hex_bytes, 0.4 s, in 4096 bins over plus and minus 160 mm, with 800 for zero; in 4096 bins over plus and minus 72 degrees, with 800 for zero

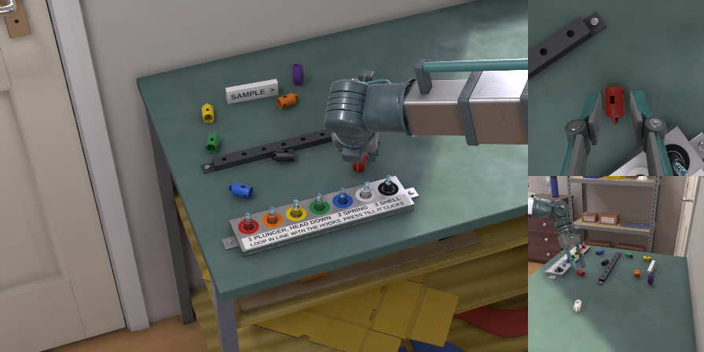R 121 1016 1180, 14 84 53, 97 0 -25, 28. Base. Camera 1059, -3 67 74, 100 5 0

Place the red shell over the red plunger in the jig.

77D7F989E801883803B44800800800
